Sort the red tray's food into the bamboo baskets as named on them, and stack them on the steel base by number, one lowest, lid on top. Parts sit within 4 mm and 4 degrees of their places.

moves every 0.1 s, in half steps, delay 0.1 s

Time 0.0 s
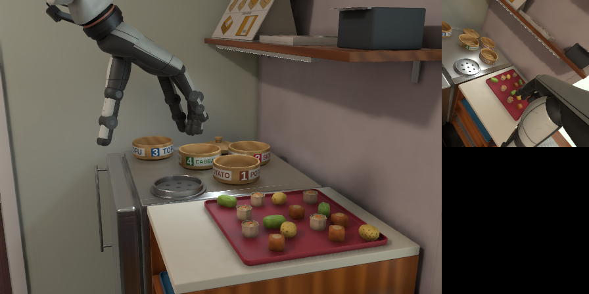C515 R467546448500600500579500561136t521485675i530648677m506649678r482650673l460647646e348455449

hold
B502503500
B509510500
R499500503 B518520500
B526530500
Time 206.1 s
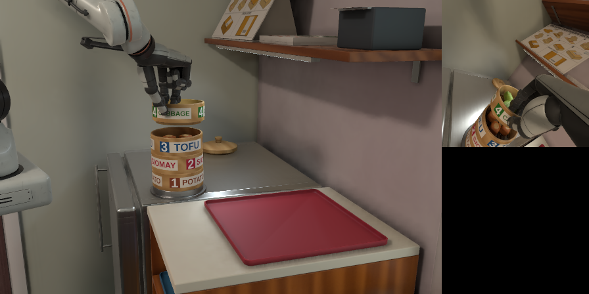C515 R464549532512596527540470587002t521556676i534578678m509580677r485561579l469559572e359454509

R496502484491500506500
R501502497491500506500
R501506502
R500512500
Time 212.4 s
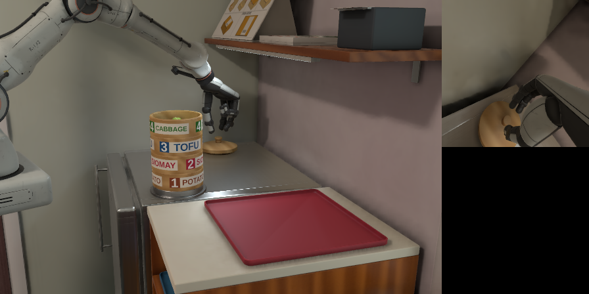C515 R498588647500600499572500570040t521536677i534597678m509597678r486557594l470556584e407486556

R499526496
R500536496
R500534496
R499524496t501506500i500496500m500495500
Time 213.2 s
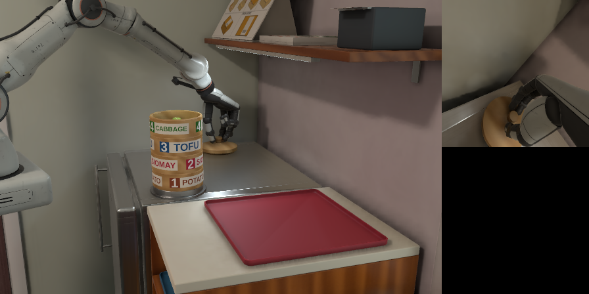C515 R498597647500600499572500570029t522541677i534593678m509592678r486557594l470556584e409489558

Ri500496500m500495500
Rt500504500i500496500m500495500
Rt500499500i500496500m500499500
Ri500496500m500501500
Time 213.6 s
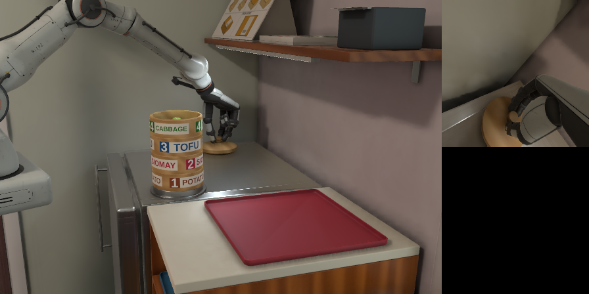C515 R498597647500600499572500570022t522544677i534588678m509587679r486557594l470556584e409489558

Rt500505499i499499500m500497499
Rt501516496i499496498m500492497r500501497l500500497
Rt501517496i499496498r500500496l501500496
Rt501517495i499493498m499492497r500500496
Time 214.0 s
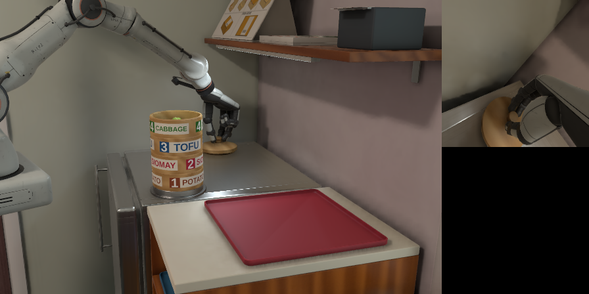C515 R498597647500600499572500570020t522546677i534587678m509586678r486557592l470556583e409489558

R499496498t501517495m499491496r500500496l501501496
R499492498t501517495i499492498m499490496r500500496
R499486498t501517495r499500496l501501497
R499476498r499501496l500501497
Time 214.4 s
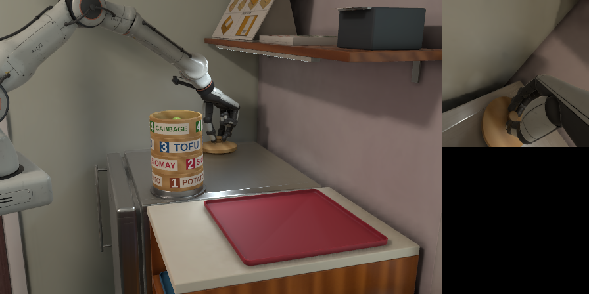C515 R498596647500600499572500570018t522546676i534586678m509586678r486557587l470557578e409489557

R498470494
R495466487t501519494i498492497m500490496r500501496l500501497
R491462471t501521493i498491496m500489495r500501496l500501497
R488456453500498500500t501524492i498489496m500488495l500501497
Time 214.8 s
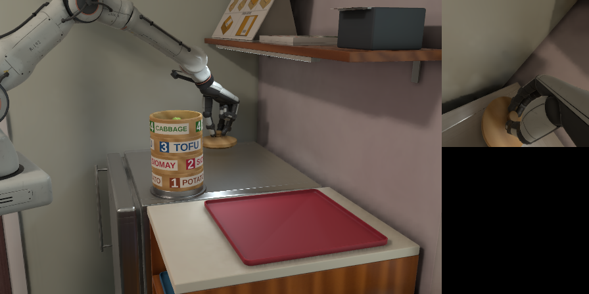C515 R498590645500600499572500570018t522547676i534586678m509586678r486558583l469558575e407486556

R483448436500494500500r500502498
R481442424500492500500m499487495
R478438416499492503500r499502499
R477438414499490503500
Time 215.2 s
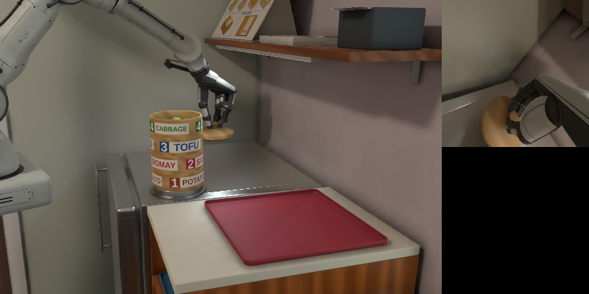C515 R494579631502600500568499573018t522547676i534586677m509586678r486560580l469559572e401475546

R478438416499490503500
R477438414499490503500
R477438414499490503500
R477438414497490503500
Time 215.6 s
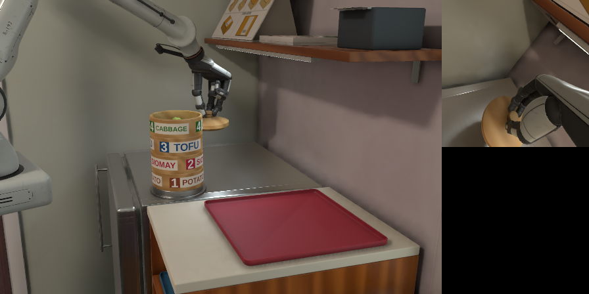C515 R489566613502600501563499578017t522547676i534586677m508585678r485560580l469559572e392465533

R477438414497490503500
R477438414499490503500
R475438415499490503500
R475438415497490503500
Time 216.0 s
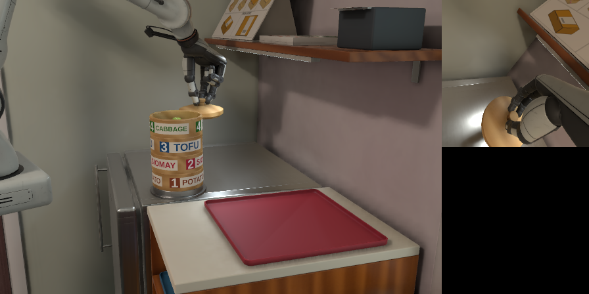C515 R484553595501600501557499582017t522547676i534586677m508585678r485560580l469559572e381459522

R477440414497490503500
R477444414499490503500
R475450409499490503500
R473460403497490503500
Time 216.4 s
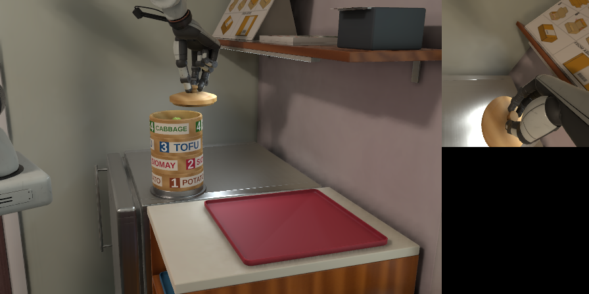C515 R479540577502600501551498586017t522547676i534586677m508585678r485560580l469559572e371456515

R475474409497490503500
R479488420497492503500
R484496438497494503500
R487498456
